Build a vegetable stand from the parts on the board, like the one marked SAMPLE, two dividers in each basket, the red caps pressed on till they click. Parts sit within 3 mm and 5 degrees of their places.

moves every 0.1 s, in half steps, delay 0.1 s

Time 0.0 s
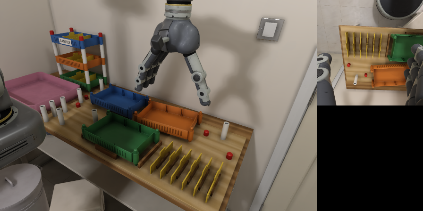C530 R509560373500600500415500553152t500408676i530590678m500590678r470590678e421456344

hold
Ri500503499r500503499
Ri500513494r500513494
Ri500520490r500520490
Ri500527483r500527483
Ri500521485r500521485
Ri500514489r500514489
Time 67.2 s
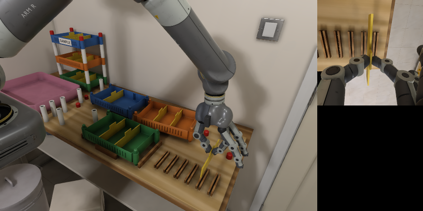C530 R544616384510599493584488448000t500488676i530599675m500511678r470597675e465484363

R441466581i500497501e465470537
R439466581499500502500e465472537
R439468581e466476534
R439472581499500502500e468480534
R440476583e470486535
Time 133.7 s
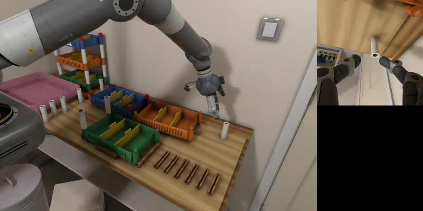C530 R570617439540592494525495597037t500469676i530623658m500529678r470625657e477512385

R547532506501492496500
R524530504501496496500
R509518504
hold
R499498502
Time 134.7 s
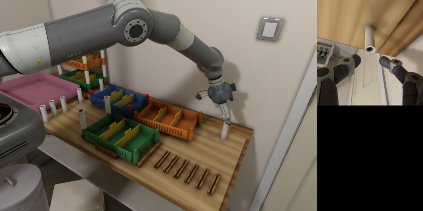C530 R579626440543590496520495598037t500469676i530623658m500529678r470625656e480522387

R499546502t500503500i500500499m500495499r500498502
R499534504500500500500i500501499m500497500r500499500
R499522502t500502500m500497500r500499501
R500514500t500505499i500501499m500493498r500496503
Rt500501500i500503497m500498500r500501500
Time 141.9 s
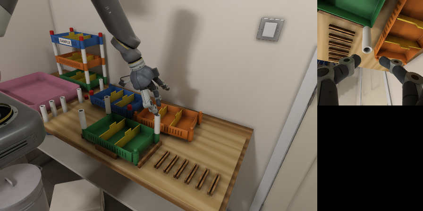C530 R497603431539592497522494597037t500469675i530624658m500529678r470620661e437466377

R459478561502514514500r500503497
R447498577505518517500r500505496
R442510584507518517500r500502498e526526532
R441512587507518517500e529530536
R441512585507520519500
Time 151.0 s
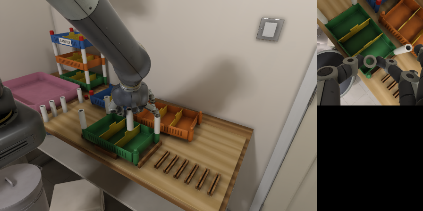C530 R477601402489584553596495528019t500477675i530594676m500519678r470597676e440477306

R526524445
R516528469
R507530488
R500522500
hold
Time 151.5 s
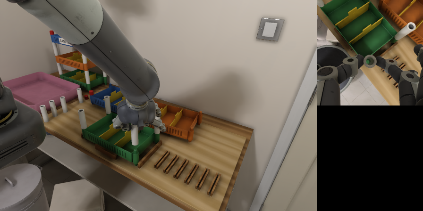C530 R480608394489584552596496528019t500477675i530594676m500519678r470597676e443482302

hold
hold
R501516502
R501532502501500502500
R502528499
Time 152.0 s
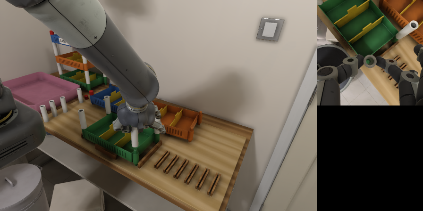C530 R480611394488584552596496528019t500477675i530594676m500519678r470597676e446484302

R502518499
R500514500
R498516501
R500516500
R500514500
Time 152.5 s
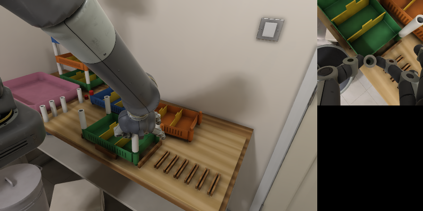C530 R480616394488584552596496528019t500477675i530594676m500519677r470597676e449487302

R500512500
R500510500
hold
hold
hold
R500500500502500499500t500504499m500493498r500499500
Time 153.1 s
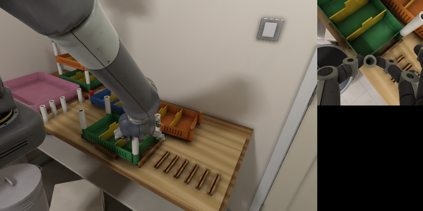C530 R481618394488584552596496528019t500477675i530594676m500519677r470597676e451488302

Rt500501500m500499500r500501500
R499498498t500498500m500501500r500501500
Rt500497500m500503500
Rt500496500m500503500r500499500
hold
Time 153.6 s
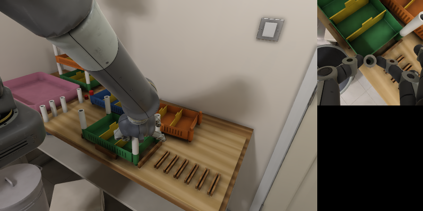C530 R480618394488584553596496528024t500474676i530594676m500521678r470598676e450488302

Rt500499500i500511494m500503500r500510494
Ri500520489m500503500r500517490
R500492500t500496500i500520488m500506500r500516490e495498497
R500478500i500514490r500515489e486490495
R502460506498498501500i500511492r500512491e478478504
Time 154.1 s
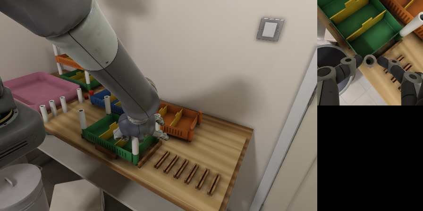C530 R481617394488584553596496528033t500471676i530613665m500527678r470613666e449487301

R506444515496496499500r500509493
R512444528494492500500i500506496
R521452544491486498500i500503498
R529466560489480497500r500501499e532486562
R535482573486474494500e549500573
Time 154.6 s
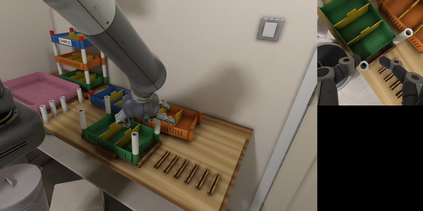C530 R484603402485587547593496536038t500468676i530624658m500529678r470624657e449479312

R539492581483472492500e556504588
R540494584483474492500e554506597
R538498585483472490500e549510601
R539502587484472488500e545518602
R541508588484472486500e539526603
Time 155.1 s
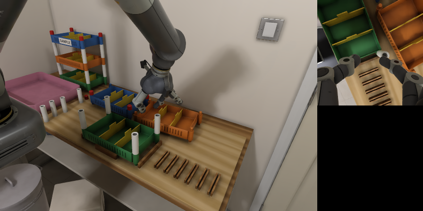C530 R495602424482594527580498560038t500468676i530624657m500529678r470623658e464483339

R541518588484472486500
R539532587486472485500
R537546581487472485500
R535558575489474484500
R533566574489476484500
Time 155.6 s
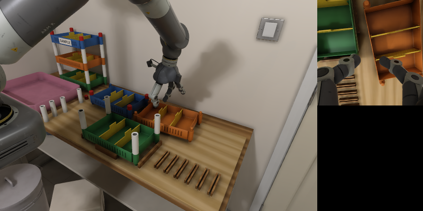C530 R506610447488599509561500580038t500468676i530624657m500529678r470623658e473496368

R532566570491478484500
R530560562494480485500e512560572
R524552547495482489500
R514542529498488492500
R508530514498494494500
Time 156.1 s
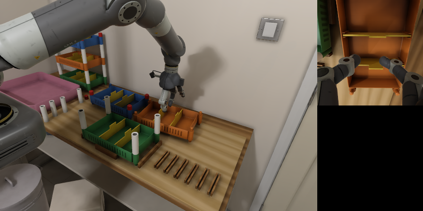C530 R514627464498600500544501590038t500468676i530624657m500529678r470623658e475511387

R503514503
hold
R501500498
hold
R500500500t500498501m500502501
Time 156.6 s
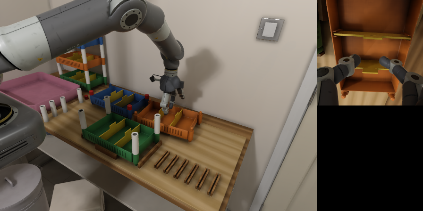C530 R514629465500600500542500591038t500468676i530624657m500529678r470623658e475512388

Rt500482504i500499500m500519503r500500499
Rt500451500i500497501m500540501r500501498
Rt500431489i500497501m500568490r500498500
Rt500431478i500496501m500568481r500503496
Rm500540485
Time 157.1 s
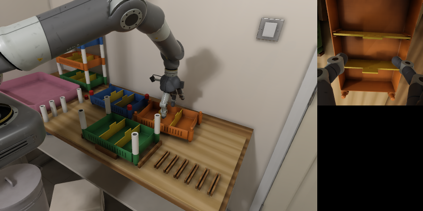C530 R514629465500600500543500591143t500417675i530621659m500583677r470618663e475512388

Rt500475485i500499501m500524486r500505495
Rt500489492m500511493
Rt500497498r500505495
Rt500499498r500505495
Rt500497497r500505495
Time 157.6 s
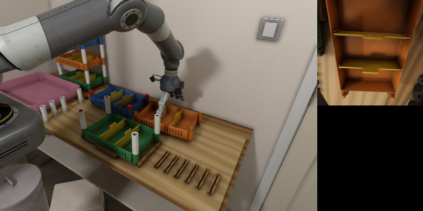C530 R514629465500600500543500590152t500383658i530619660m500618660r470618663e475512388

hold
Rr500505495
Rr500505495
Rr500505495
Rr500505495
Rr500505495
Rr500505495
Rr500505495
Rr500505495
Rr500505495
Rr500505495
Rr500505495
Rr500505495
Rr500505495
Rr500505495
Rr500505495
Rr500505495
Rr500505495
Rr500505495
Rr500505495
Rr500505495
Rr500505495
Rr500505495
Rr500505495
Rr500505495
Rr500505495
Rr500506494
Rr500506494
Rr500505495
Rr500505495
Rr500505495
Rr500506494
Rr500505495
Rr500505495
Rr500505495
Rr500506494
Rr500505495
Rr500506494
Rr500505495
Rr500506494
Rr500505495
Rr500505495
Rr500506494
Rr500506494
Rr500505495
Rt500501501i500499501m500499501r500497500
R501516502t500505505i500494503m500494503r500492502
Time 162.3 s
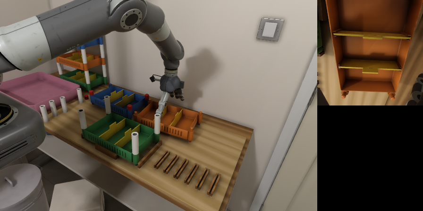C530 R514629465500600500543500590152t500381656i530619660m500618660r470616664e475512388

R503542503i500494503
R503552503500502500500m500495502r500497500
R502544501t500505505i500496502m500495503
R500528500t500505504i500496503
R500516500t500503502i500499500m500499501r500499500
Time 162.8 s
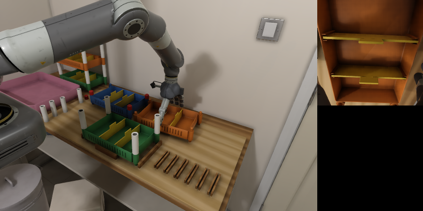C530 R515640466500600500543501590152t500386662i530612664m500610664r470608667e477519391

R500508500t500502501i500498501m500499501r500500499
Rt500501501i500498501
hold
Rt500504503i500496504m500495504r500497503
Rt500512509i500489509m500488509r500491508
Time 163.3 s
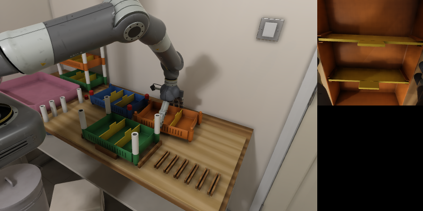C530 R515641466500600500543500590152t500390664i530608666m500608667r470608666e477519391

Rt500512509i500488509m500488509r500490508
R498500501t500513508i500485509m500487508r500488508
Rt500505503i500496502m500497502r500498501
Rt500512506i500494502m500494502r500496501
Rt500520509i500491504m500490504r500492503
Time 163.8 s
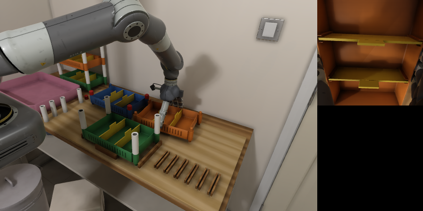C530 R515641466500600500543500590152t500396669i530601673m500601672r470601672e477519391

Rt500524510i500487505m500487505r500489504
Rt500523510r500489505
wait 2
R500488500
R500470500
R499444498e495466483
R495424495e492454477
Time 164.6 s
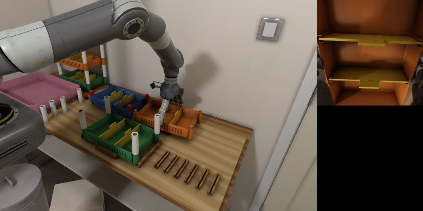C530 R515635466500600500543500590152t500397670i530600672m500600672r470600672e476515390

R485410490
R475402486500502500500
R468398482
R467400478
R464404477499502502500e467434463
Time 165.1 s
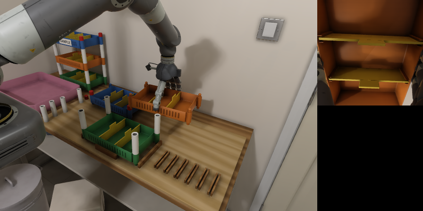C530 R508609461501600501544499590152t500397670i530600672m500600672r470600672e469495381

R460410474499504502500e466438460
R447426467
R435444460500504500500
R425462452498506501500
R414474445499506502500
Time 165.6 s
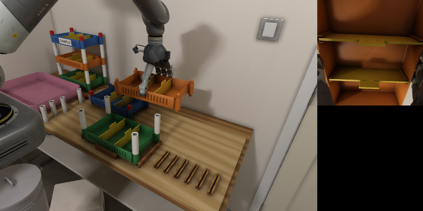C530 R492591451501600500548499588152t500397670i530600672m500600672r470600672e457477370

R412482444499504502500m500487506e446446455
R412484444499504502500e443450460
R417486446499506502500e437454466
R422488451499506502500e434458471
R434494458e445470480
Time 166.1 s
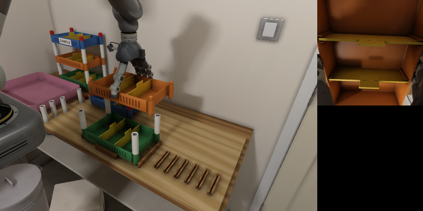C530 R468587436501600500552499586152t500397670i530600672m500600672r470600672e439463359

R450506468499502502500e461480488
R467520478e486492495
R478530487500502500500e504502501
R488532495e517508508
R498530499e522512511
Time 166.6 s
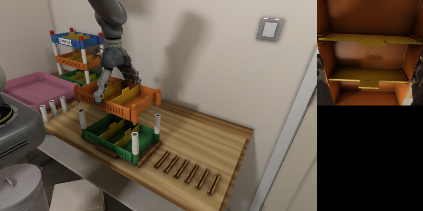C530 R460593431501600500553500585152t500397670i530600672m500600672r470600672e435461359

R500518500e514508506
Re504504501
R499496498
hold
R500500500
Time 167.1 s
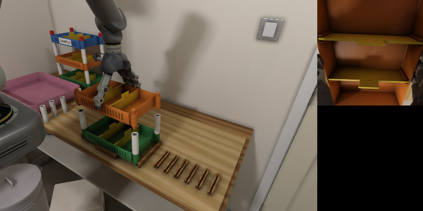C530 R459596430500600500553500585152t500397670i530600672m500600672r470600672e437462359

R502516499
R503530497501500502500
R504526499
R502514499
R500510500
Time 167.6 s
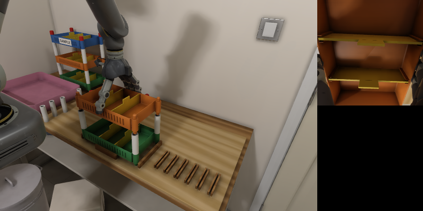C530 R460602430499600500553500585152t500397670i530600672m500600672r470600672e441465361

R498510501
R500508500
R500508500
R499508498
R500506500
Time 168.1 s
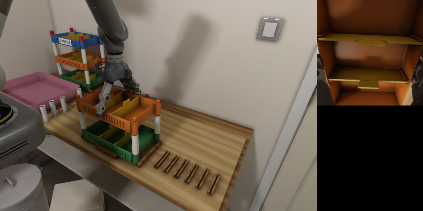C530 R460605430500600500553500585152t500397670i530600672m500600672r470600672e443466362

R500506500
R500504500
hold
R500500500
hold
hold
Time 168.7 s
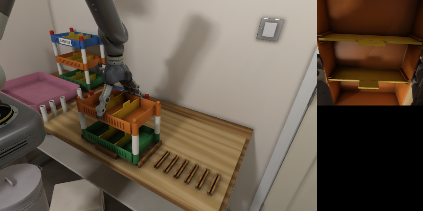C530 R460606430500600500553500585152t500397669i530600673m500600672r470600672e444466363

Rt500516507i500491504m500489504r500493503
Rt500505503i500497502m500496502r500498502
Rt500499500i500501500m500501500r500501500
Rt500498499i500502499m500503499r500502499
Rt500498498i500503498m500503498r500503498
Rt500497497i500504497m500504497r500504497
Rt500493494i500507494m500507494r500506495
Rt500495496
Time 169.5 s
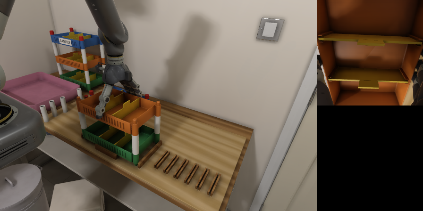C530 R460606430500600500553500585152t500393667i530604670m500605670r470605670e444466363

hold
Rr500502498
hold
R500494500
R500482500
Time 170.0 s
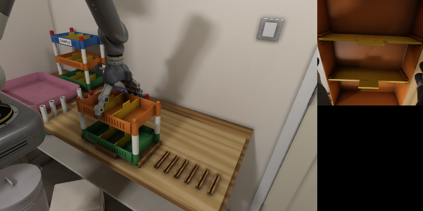C530 R460605430500600500553500585152t500389663i530609665m500610665r470609665e444466363

R500464500
R498448499
R499442498
R500444500
R501460502
